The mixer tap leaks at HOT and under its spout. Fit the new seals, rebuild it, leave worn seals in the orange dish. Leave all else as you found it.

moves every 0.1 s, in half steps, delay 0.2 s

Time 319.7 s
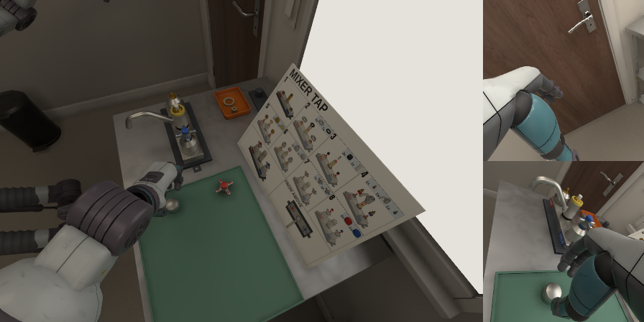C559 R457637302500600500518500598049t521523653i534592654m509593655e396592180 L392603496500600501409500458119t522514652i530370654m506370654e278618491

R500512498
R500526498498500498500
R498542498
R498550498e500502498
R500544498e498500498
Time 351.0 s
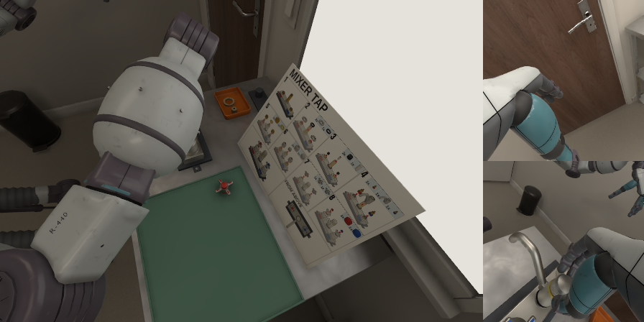C559 R455619366501600501431500573041t521528653i533589655m509588655e441582246 L392603496500600501409500459119t522514652i530370654m506370654e278618491

R500500498500518500500t500499500i500495500m500495500
R500500498500548500500t500499500i500495500m500499500e485484456
R500500500500578500500i500498500m500500499
R500498498502592500500t501510498i500498499m499496498e470468428
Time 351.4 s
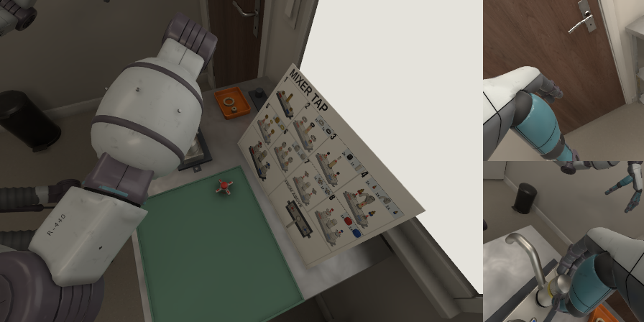C559 R456619367501600500439501579035t521529653i533584655m509584655e439581243 L392603496500600501409500459119t522514652i530370654m506370654e277618491

R500498498504588499500t502518496i499494498m499491497
R502498498504584499500t502522494i499490497m499488496e472458450
R502500500504582499500t502520495
R500498500502580500500
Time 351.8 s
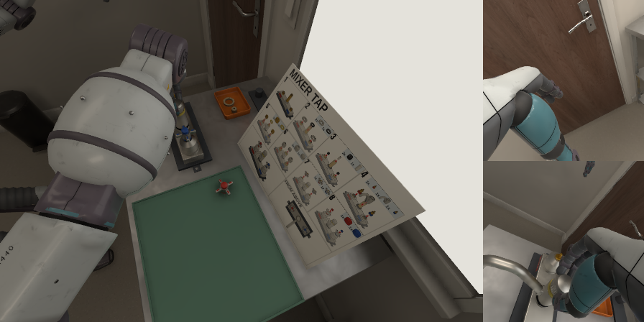C559 R455620366500600499495501600031t521532653i534583654m509584654e434574231 L392603496500600501409500458119t522514652i530370654m506370654e277617491

R500498500502578500500t501519495
R500500500500580498500e504494512
R500500500500586498500e517518532
R502500500500590498500
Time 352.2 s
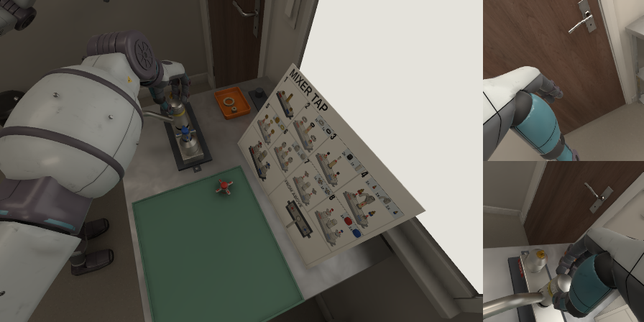C559 R456620367499600500549501587030t522532653i534582654m508584654e432568230 L392603496500600501409500458119t522514652i530370654m506370654e277618491

R502500500500594500500
R500500500498598498500
R500500500498606500500
R500500500498614500500e519462623
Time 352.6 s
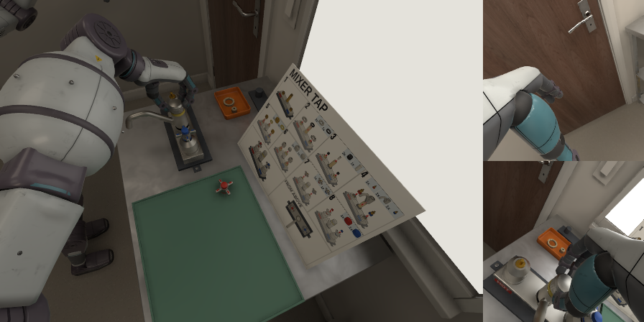C559 R456620367499600500587501549030t522532653i534582654m509584654e435568237 L392603496500600501409500458119t522514652i530370654m506370654e278618491

R500500500496618501500t499519495e508442630
R500500500496618501500e492418629
R500500500496618501500e477406625
R498500500496620501500e466404619
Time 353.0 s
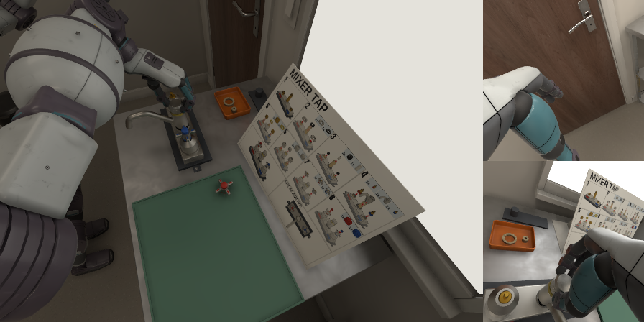C559 R456620367499600502593501464030t522532653i534582654m508583654e438556264 L392603496500600501409500458119t522514652i530370654m506370654e278618491

R498500498496620503500e464420609
R498500498496618503500e464436595
R498500500498586502500
R498498500498540502500e491488530
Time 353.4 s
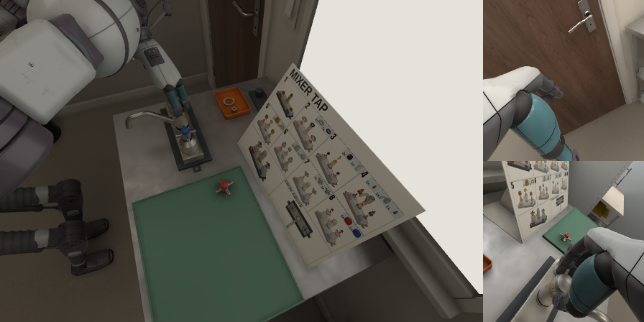C559 R456620367500600501535501406030t522532653i534582654m509583654e431540285 L392604496500600501409500458119t522514652i530370654m506370654e278618491

hold
hold
R496500501500498500500
hold
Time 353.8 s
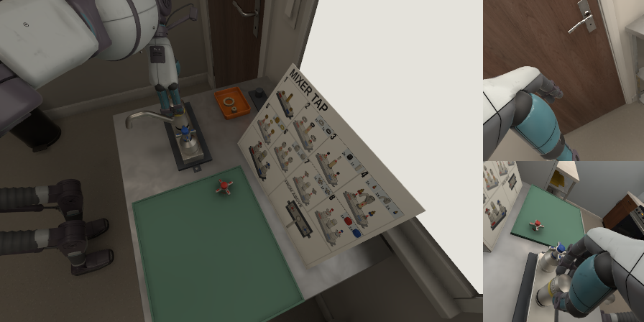C559 R456619367499600500507500400030t521532653i534582654m508583654e430539289 L392603496500600501409500459119t522514652i530370654m506370654e278618491

hold
R500500500500500500500
hold
hold
hold
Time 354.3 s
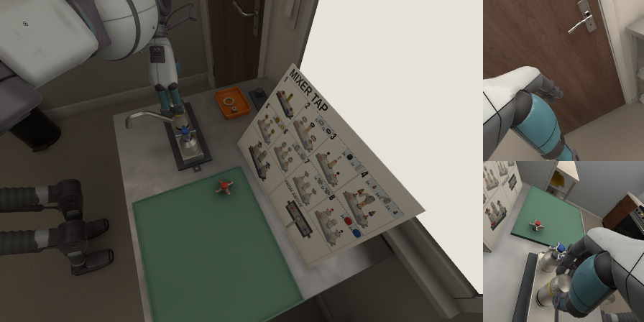C559 R456620367500600500507500400030t521532653i534582654m508583654e430539289 L392603496500600501409500459119t522514652i530370654m506370654e278618491

R500500500500500500500
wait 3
R498500500500498500500t500516496i498492498m501491497
R496500499500494502500t500507499i499497499m500496499
R496500499500490502500t500499500i501500500m499500500
R498500500500480500500i500501500m499501500
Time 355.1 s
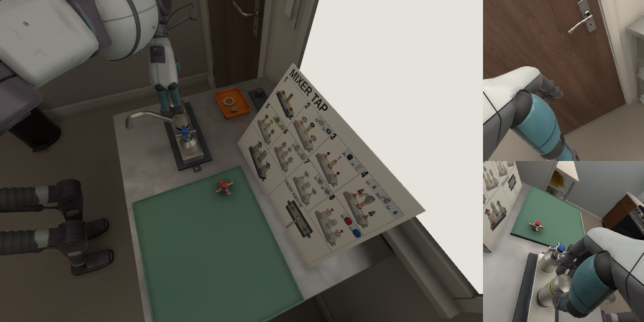C559 R456620367500600500507500400030t521532653i534582654m509584654e430539289 L392603496500600501409500458119t522514652i530370654m506370654e278618491

R498500500500444500500
R498500500500406500500t499500500i500501500m500502500e496484446
R498498498502386498500t499498500i500502500m500502500
R498498498502380498500t499497500i500503500m500503500
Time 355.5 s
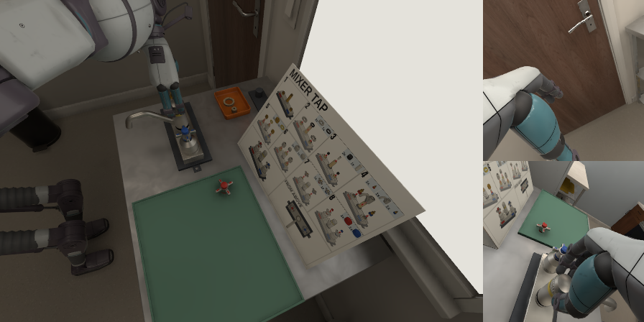C559 R456620367499600500534500406035t522530653i534584654m508585654e430537283 L392604496500600501409500459119t522514652i530370654m506370654e277618491

R498500498502380500500e518544380
R500500500502380500500t500499500e530588366
R502502498502380500500m501500500e528612358
R501500496502382498500m501500500
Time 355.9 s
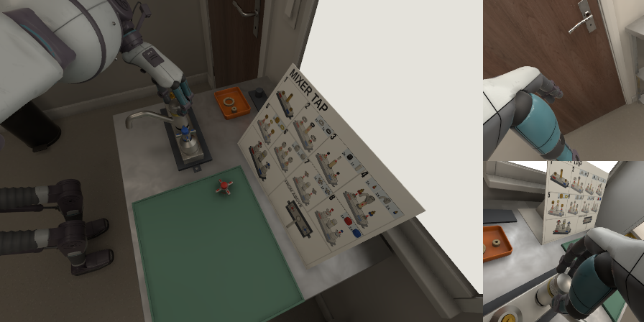C559 R455619367499600499592501462040t521527653i535587654m508588654e433545262 L392603496500600501409500459119t522514652i530370654m506370654e277618491

R501500496504390499500i499501500
R500498498504396499500e486554395
R500498498504404501500
R502500498504410501500
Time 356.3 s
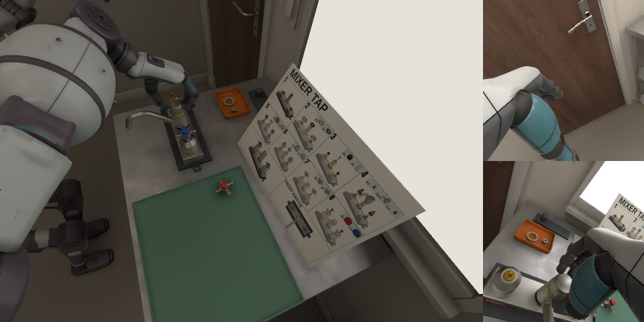C559 R456620367500600498592501539041t521527653i534588654m509588654e433560239 L392603496500600501409500459119t522514652i530370654m506370654e278618491

R504500499504416501500e493542453
R502502500504420501500
R502498500502420502500
R502502500502420502500
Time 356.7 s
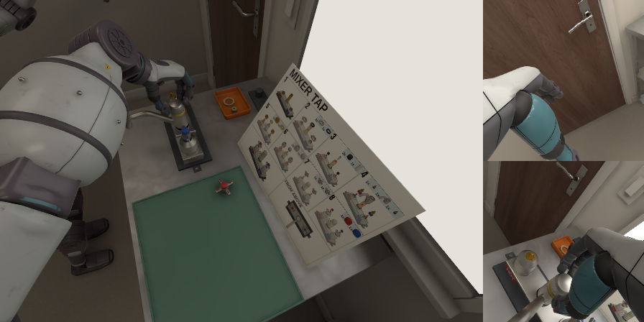C559 R456620366501600498558501582041t521527653i534588654m509588654e432566231 L392603496500600501409500459119t522514652i530370654m506370654e277618491

R502500500502420502500e514540512
R502502500500420502500
R502500500500418502500
R500502502498412502500e530536564
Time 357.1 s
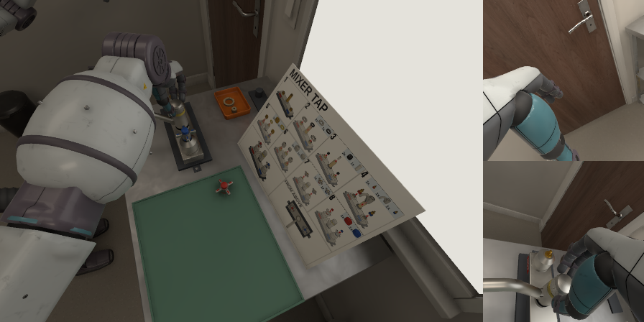C559 R455620366502600500498500600041t521527653i534588654m509588654e435576231 L392603496500600501409500458119t522514652i530370654m506370654e278618491

R502502502498404502500 Le500500500
R500500502498420502500m500501500
R500498502500456502500
hold
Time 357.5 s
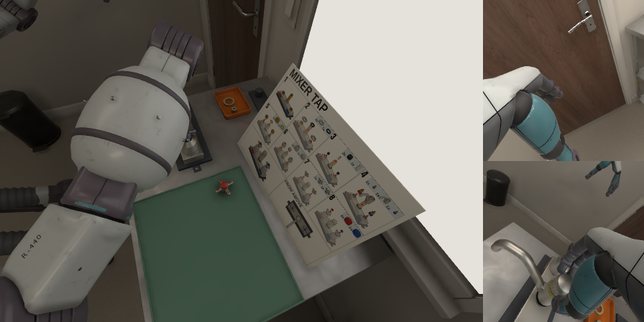C559 R456620366501600501440500580041t521527653i534588654m509588654e440581244 L392603496500600501409500459119t522514652i530370654m506370654e278618491

R500498498498498500500
hold
hold
hold
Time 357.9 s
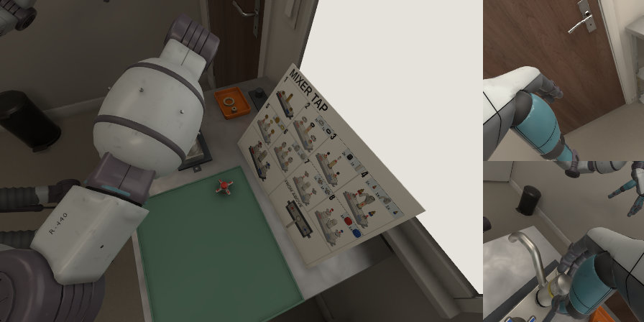C559 R456619366501600501431500573041t521527653i534588654m509589654e440582246 L392603496500600501409500459119t522514652i530370654m506370654e278618491

hold
R500500500500502500500t500503500i500497500m500497500
R500500500500504500500t500505500i500496500m500495500
R500500500500508500500i500496500m500495500
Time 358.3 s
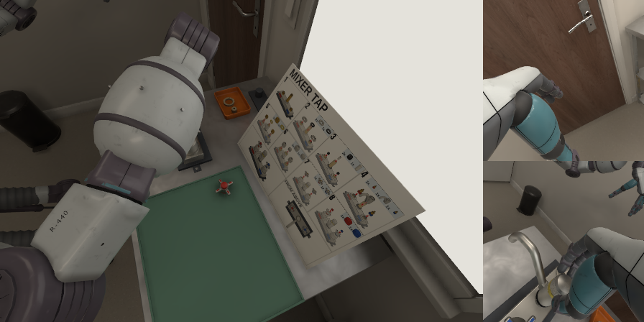C559 R456619366500600500431500573041t521527653i534588654m509589654e440582246 L392603496500600501409500458119t522514652i530370654m506370654e278618491

R500500500500518500500t500499500i500495500m500495500
R500500500500548500500m500500499
R500500500500578500500t501500500i500501500m500499500e475476431
R500500498502592500500t501510498i500498499m500496499
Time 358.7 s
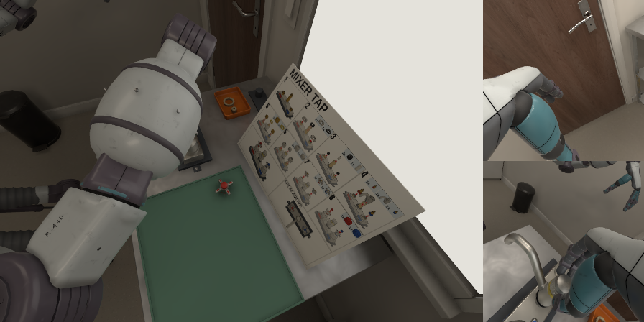C559 R456619367500600500439500579035t521529653i534583655m509584655e440582245 L392603496500600501409500458119t522514652i530370654m506370654e278618491

R500498498504588499500t502518497i499493498m500492498
R500500498504584499500t502522495i499490497m499489496e472458452
R500500500502582500500t502519495
R500500500502580500500t502520495i498489498m499488496
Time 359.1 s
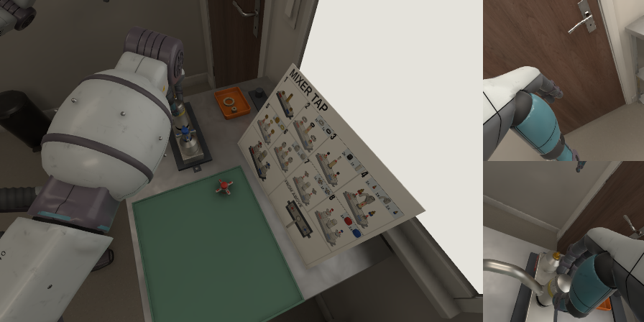C559 R456620366500600499502501600031t521532653i534583654m509584655e434574231 L392603496500600501409500458119t522514652i530370654m506370654e277618491

R500500500502578500500
R500500500502580498500e504496512
R502500500500586498500e519524529
R502500500500590498500
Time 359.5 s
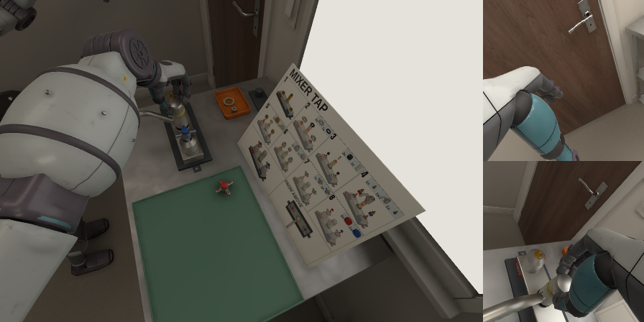C559 R456620367499600499555501584031t521532653i534583655m508584655e432568230 L392603496500600501409500458119t522514652i530370654m506370654e278618491

R502500500500594500500
R500500500498600498500
R502502502498608498500e521458606
R502502502496614499500
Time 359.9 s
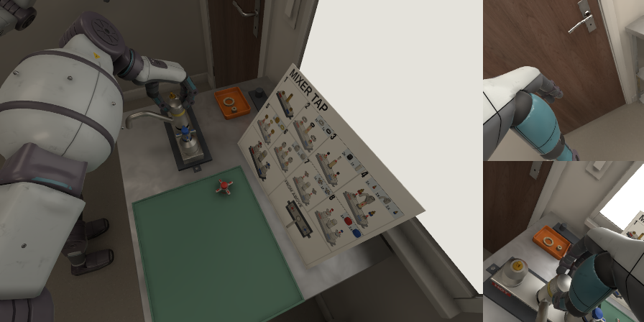C559 R456620367499600501591501541031t522532653i534583655m508583655e435569237 L392603496500600501409500458119t522514652i530370654m506370654e277618491

R502502502496618501500e510448628
R500502502496618501500e494424629
R500502500496618501500e477404623
R500502500496620501500e466402617
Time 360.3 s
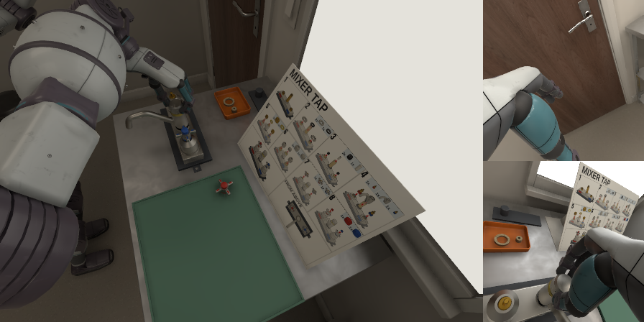C559 R456620367499600502589502454031t522531653i533582655m508583654e438557264 L392603496500600501409500458119t522514652i530370654m506370654e278618491

R502502500496620503500e461414611
R502500500496618503500t500521495i499490497m500490497e465436597
R502500502496586503500
R500500502498542502500
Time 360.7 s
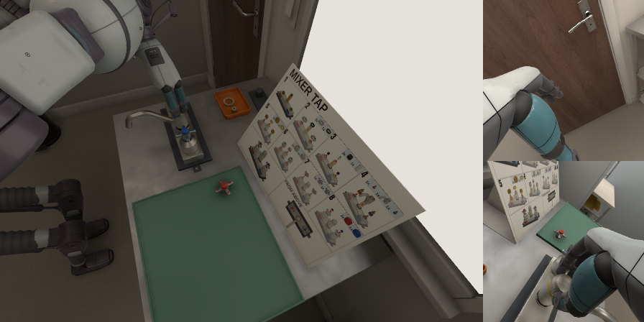C559 R456620367500600501536501407031t522531653i533582655m508583654e433543281 L392603496500600501409500458119t522514652i530370654m506370654e278618491

hold
hold
hold
hold
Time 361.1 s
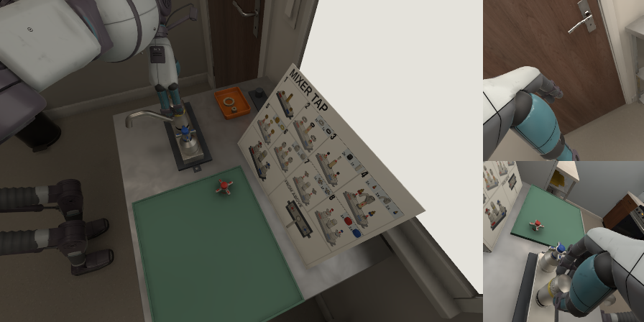C559 R456620367500600500508500400031t520532653i534582655m509583655e431540288 L392603496500600501409500459119t522514652i530370654m506370654e278618491

R500500500500498500500t502519495i499492497m500490496e496492501
R500500500500496500500t501508498i499496499m500495498
R500500500500490500500t500499500i500500501m500500501
R500500500500480500500i500501500m500501500
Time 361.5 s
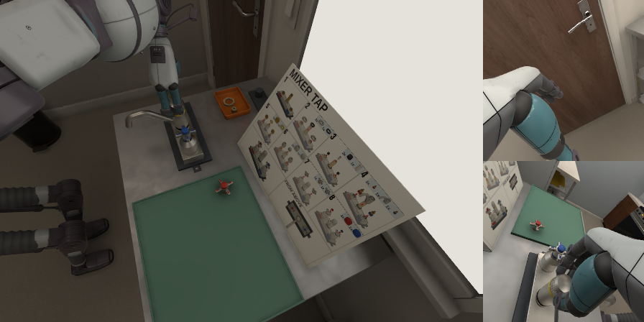C559 R456620367499600500509500400031t520532653i534582654m509584655e430539288 L392603496500600501409500459119t522514652i530370654m506370654e278618491

R500500500500444500500
R500502500500408498500t499500500i500501500m500501500e496486448
R498500498500386498500t499498500i500502500m500502500
R496498499500382498500t500496500i500505500m500504500
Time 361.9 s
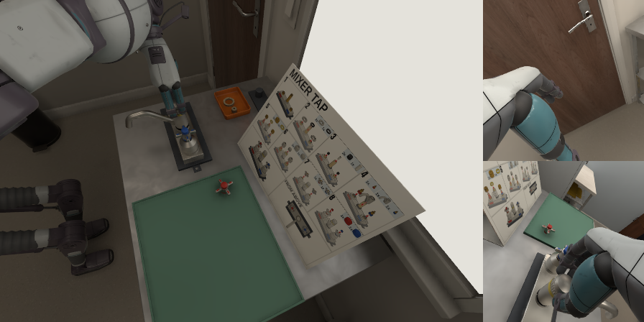C559 R456620367499600500535500406035t520530653i534584655m509586655e430538286 L392604496500600501409500459119t522514652i530370654m506370654e277618491

R498498498502380500500i500504500e518544380
R500500498502380500500t501499500m500502499e529586362
R501502496502380500500e528612356
R501502496504382499500t501501500
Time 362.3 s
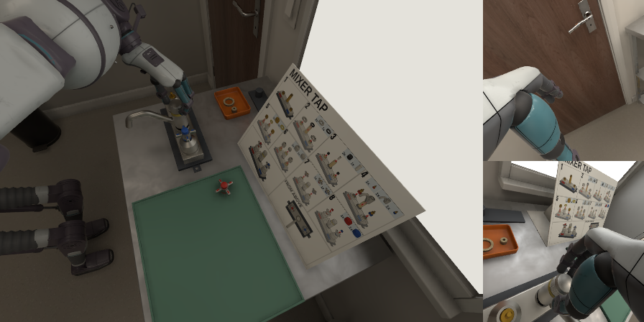C559 R456619367499600498596500472042t520526653i534588655m509589655e433545262 L392603496500600501409500459119t522514652i530370654m506370654e277618491

R501500496504390499500e493568376
R500498498504396499500
R498498498504404499500
R502502498504412501500e487544433
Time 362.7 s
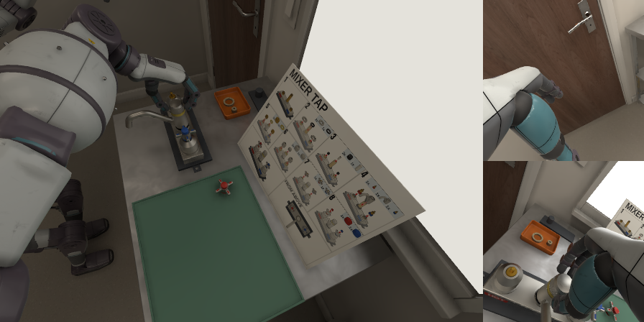C559 R456620367500600498592501539042t521527653i534589655m509589654e434557243 L392603496500600501409500459119t522514652i530370654m506370654e278618491

R504500497502416502500
R502500500502418502500
R502500500502420502500
R502502500503422504500e510544500
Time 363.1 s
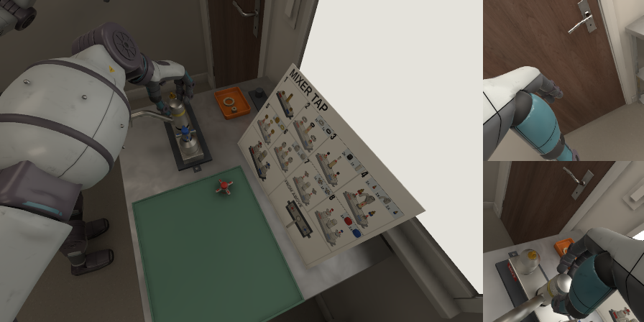C559 R456620366502600498552501586041t521527653i534589655m509589654e432565231 L392603496500600501409500459119t522514652i530370654m506370654e277618491

R504502499503422504500
R502502500500420502500e518536527
R502500500500418502500
R500500500498410502500
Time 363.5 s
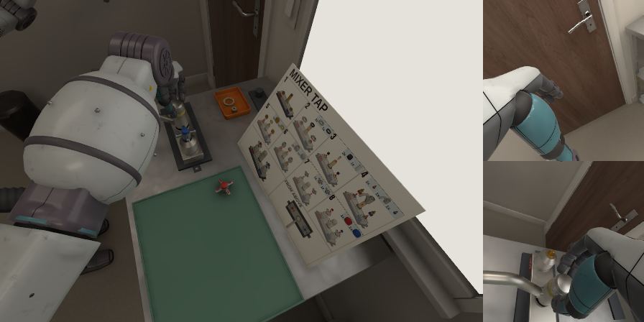C559 R456620366501600500499500600041t521527653i534589655m509589654e434574230 L392603496500600501409500458119t522514652i530370654m506370654e278618491

R500502500498404502500e530530578
R498502502498420502500
R498500502498456502500
R498502500
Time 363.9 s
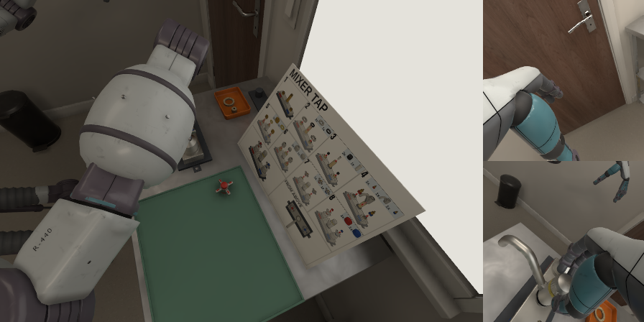C559 R456620366501600501440500580041t521527653i534589655m509589654e439581241 L392603496500600501409500458119t522514652i530370654m506370654e278618491

hold
hold
R500502500500502500500t500502500i500497500m500499500
R500502500500504500500t500506500i500494500m500495500
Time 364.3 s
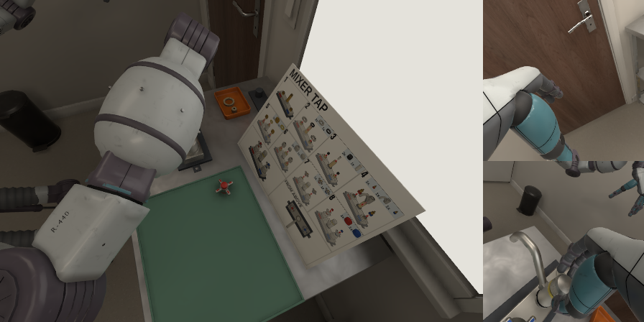C559 R455620366500600500431500573041t521527653i534589655m509589654e441582247 L392603496500600501409500459119t522514652i530370654m506370654e277617491

R500500500500508500500m500492500
R500498500500518500500t500500499i500494500m500495500
R500500500500548500500t500502500i500499500m501500500
R502500500500578500500t501510498i499496499m500498499e475476429
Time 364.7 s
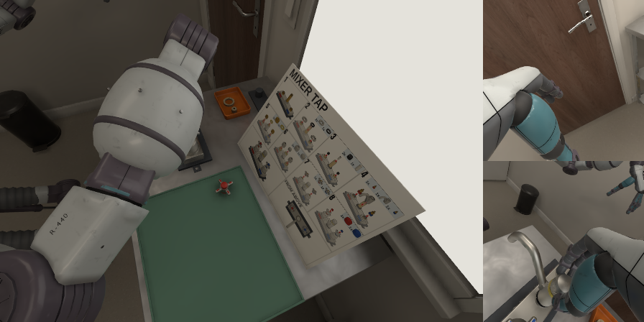C559 R456620366500600500434500575034t521530654i534584655m509585655e440582246 L392603496500600501409500459119t522514652i530370654m506370654e277617491

R502498498502590500500t502519496i498493498m500494498
R500496498504588499500t503523494i498489497m499491497
R500496500504584499500t503521495e474460453
R500496500502582500500i498487496m500490496
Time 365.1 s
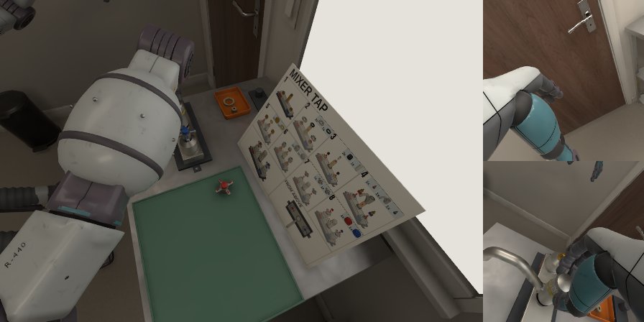C559 R456620366500600499480501598031t521532653i534583655m509585655e437578236 L392603496500600501409500459119t522514652i530370654m506370654e277617491

R500496500502580500500e480450479
R500498500502580498500e489464496
R500496500502582498500e504498512
R500496500500584498500e518526527
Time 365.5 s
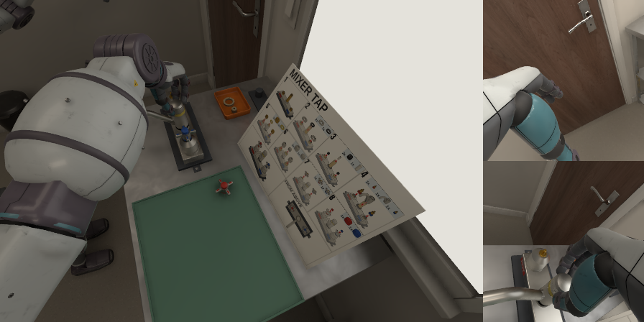C559 R456620366499600499536501593031t521532653i534583655m509584654e432570229 L392604496500600501409500458119t522514652i530370654m506370654e276616491

R500498500500588500500
R500498502500596498500
R500498502498604498500
R502498502498610498500e523464608
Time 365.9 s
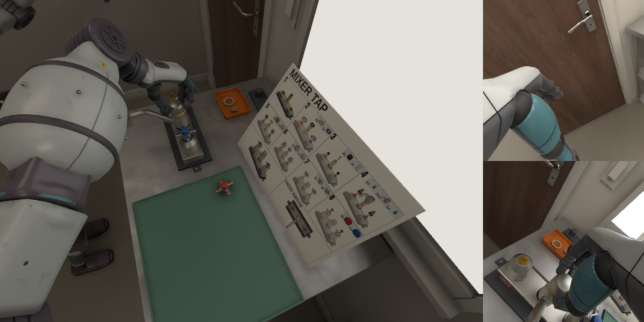C559 R456620367499600500587501548031t522532653i534583655m509584654e436570237 L392603496500600501409500458119t522514652i530370654m506370654e277617491

R502498502498616500500e519460623
R502498502496618499500e506434631
R500498502496620501500t502522494m499491497e488404629
R500498500494620501500e473392626
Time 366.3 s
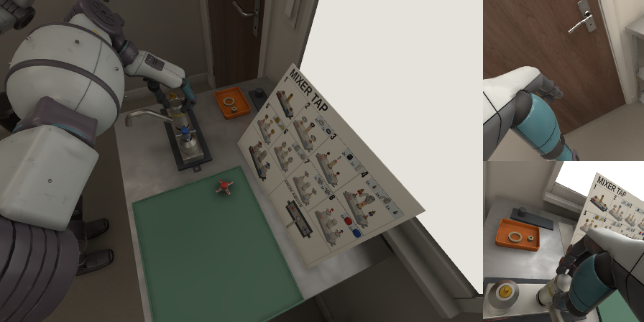C559 R456620367498600502598502482031t521532653i534582654m509583654e439565252 L392603496500600501409500458119t522514652i530370654m506370654e277617491

R502498500494620501500e466402617
R502498500494620501500e463418611
R502498500496616501500e461430599
R502496500498582500500e468448566
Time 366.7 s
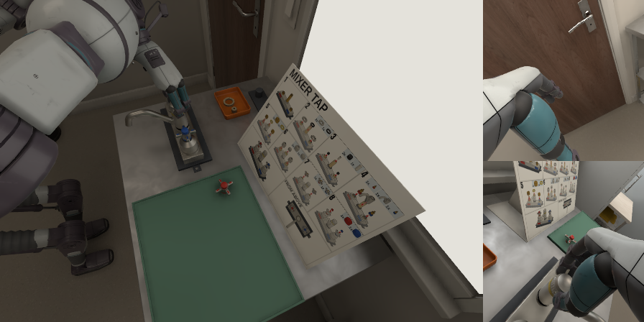C559 R456620367499600501543501410031t520532653i534582654m508583654e433543281 L392603496500600501409500458119t522514652i530370654m506370654e277617491

R502496500498538500500
hold
hold
hold
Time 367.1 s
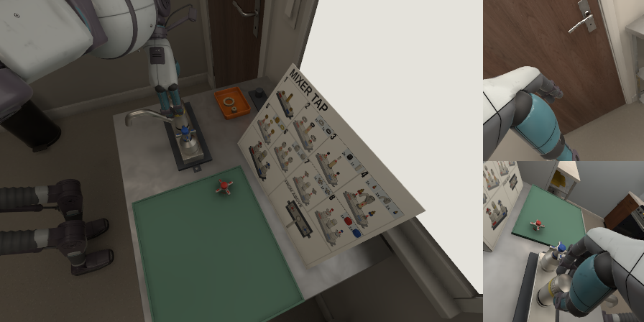C559 R456620367500600500508500400031t520532653i533582654m508584654e429536289 L392603496500600501409500459119t522514652i530370654m506370654e277617491

R500500500500500500500
hold
hold
hold
hold
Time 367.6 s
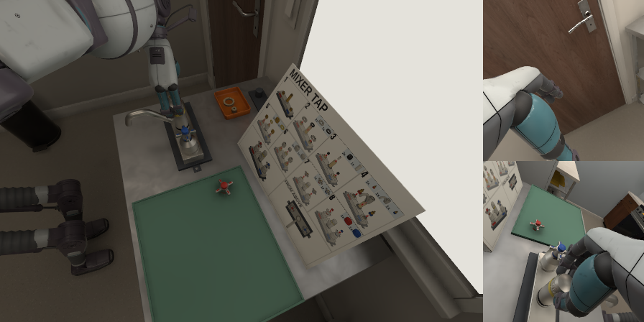C559 R456620367500600500508500400031t520532653i533582654m508584654e429537289 L392603496500600501409500459119t522514652i530370654m506370654e277617491

hold
Rt505522494i499489497
hold
Rt504518496i499491498m500493498
R502498500500498500500t501507499i499497499m500497499
R502498500500496502500t499500500i499500500m500501500
R502498500500492502500t499499500i499500500
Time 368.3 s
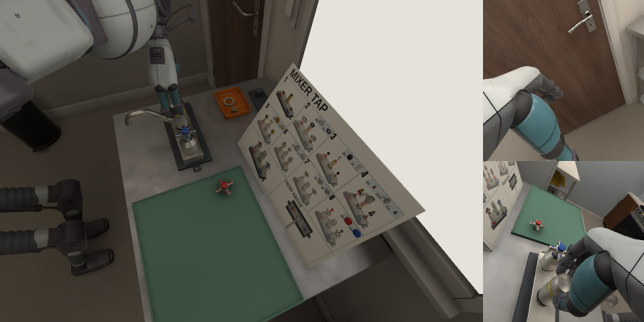C559 R456620367500600500508500400031t521532653i534583655m508584654e429537289 L392603496500600501409500458119t522514652i530370654m506370654e277617491

R500498500498484500500i500501500m500501500
R498498500500448498500t500500499m500501500
R498500500500410500500t500498500i500503500m500503500e494482448
R498498498500386500500t500496500i500504500m500504500
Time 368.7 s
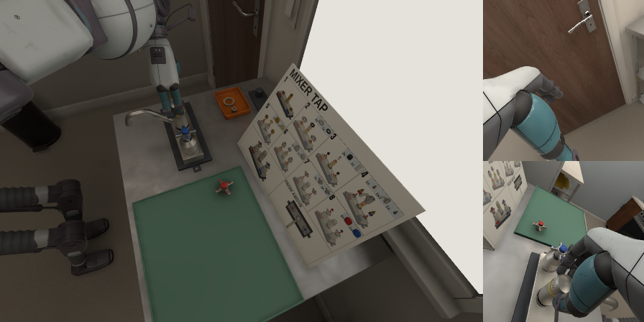C559 R457620367499600500514500401035t520529654i533584655m508585654e429536289 L392603496500600501409500459119t522514652i530370654m506370654e277617491

R497498496500380498500i500503500e510516399
R498500498502380498500m500501500e525554377
R500504498502380500500t501500500i500501500m500499500e532588365
R500502498502382500500m501499500e524598359
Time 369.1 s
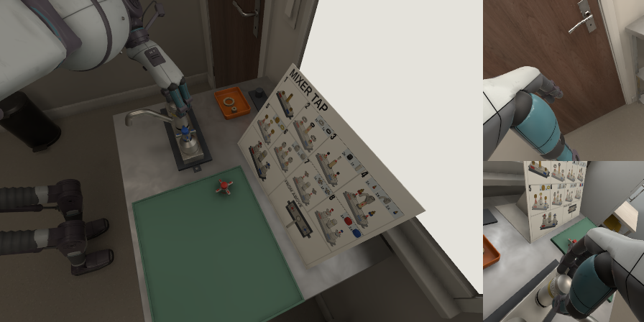C559 R456619367499600499575500434042t520527653i534588655m508589654e429535275 L392603496500600501409500459119t522514652i530370654m506370654e277617491

R499500496502382500500t501501500
R497498496504388499500t501501500e492564372
R498498498504394499500
R498500500504402499500e486550411
